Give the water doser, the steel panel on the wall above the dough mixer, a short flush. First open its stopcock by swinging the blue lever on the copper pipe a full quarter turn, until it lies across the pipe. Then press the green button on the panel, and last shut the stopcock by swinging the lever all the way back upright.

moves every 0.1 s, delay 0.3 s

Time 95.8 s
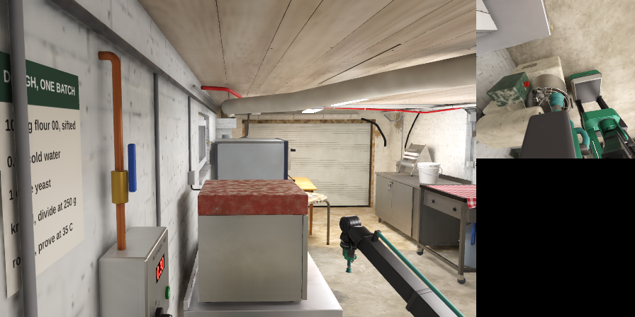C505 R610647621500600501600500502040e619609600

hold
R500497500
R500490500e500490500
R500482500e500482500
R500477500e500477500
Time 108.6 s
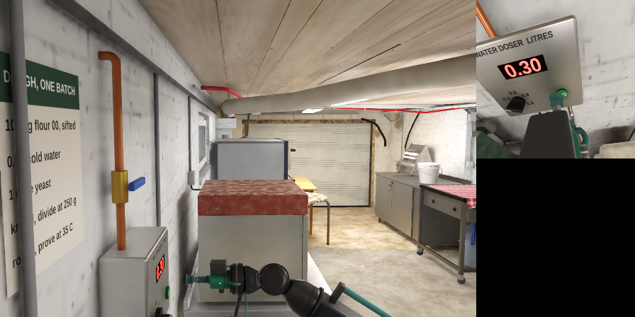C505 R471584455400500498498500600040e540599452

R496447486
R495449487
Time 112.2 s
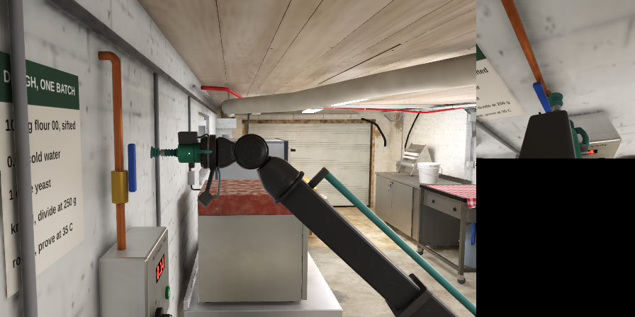C505 R459514436400500498498500600040e524531435

R534514506
R533513506
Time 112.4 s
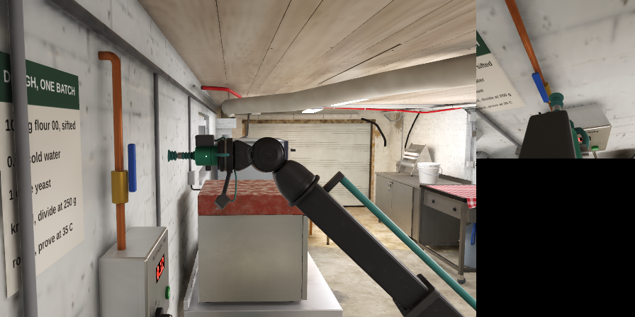C505 R467516438400500498498500600040e532533437

R530511506
R523509506
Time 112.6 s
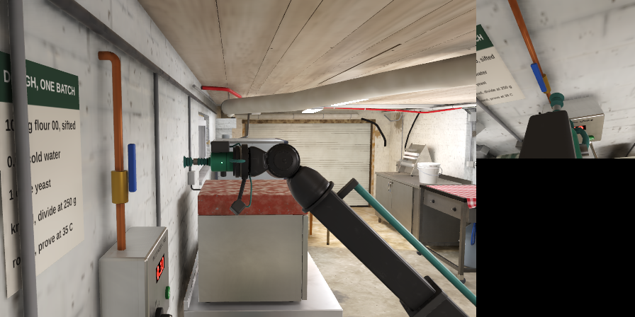C505 R475520439400500498498500600040e539536438

R512505503
R504502501
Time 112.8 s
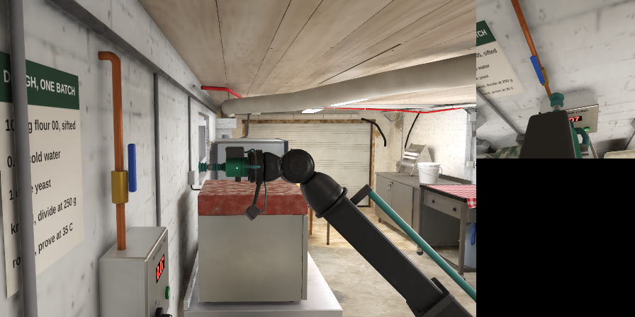C505 R482522441400500498498500600040e546539439

hold
hold
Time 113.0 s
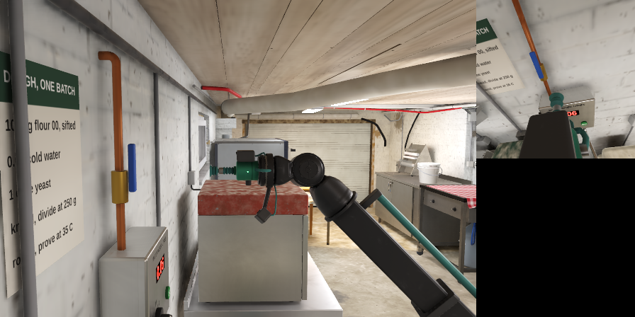C505 R486524442400500498498500600040e551541440

hold
hold
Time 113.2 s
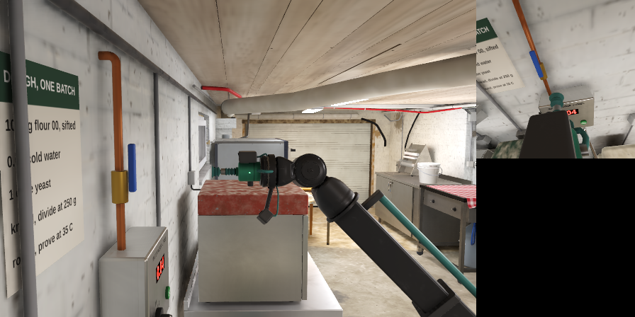C505 R486524442400500498498500600040e552542440

hold
hold
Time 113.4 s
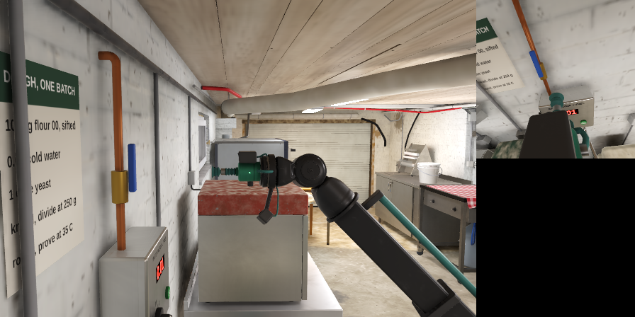C505 R486524442400500498498500600040e552542440

hold
hold
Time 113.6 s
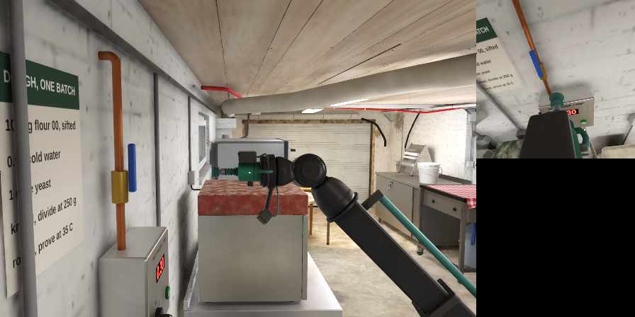C505 R486524442400500498498500600040e552542440

hold
hold
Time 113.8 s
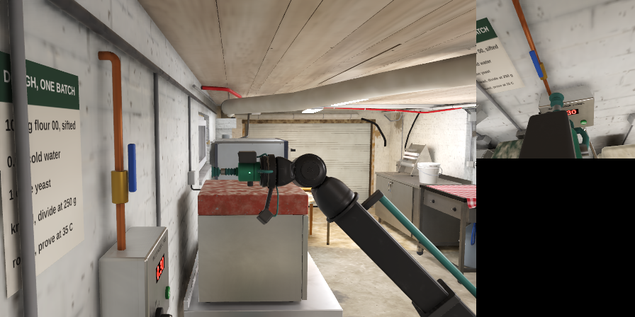C505 R486524442400500498498500600040e552542440

hold
hold
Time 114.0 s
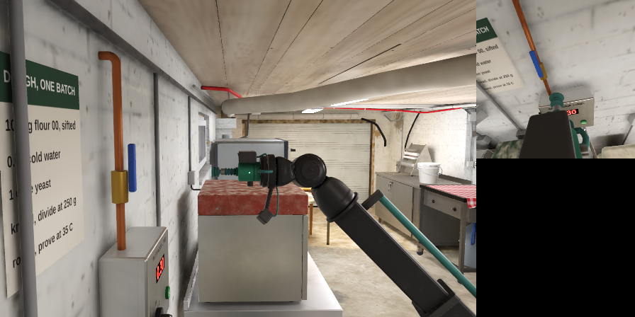C505 R486524442400500498498500600040e552542440

hold
hold
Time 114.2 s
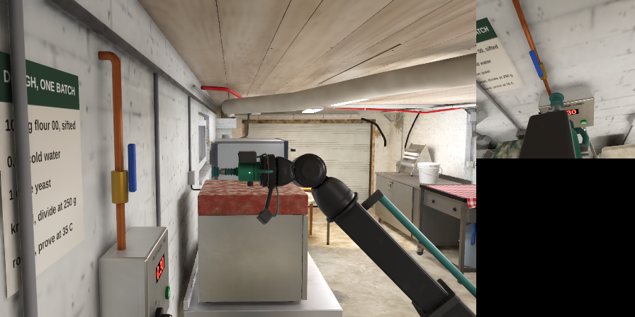C505 R486524442400500498498500600040e552542440

done
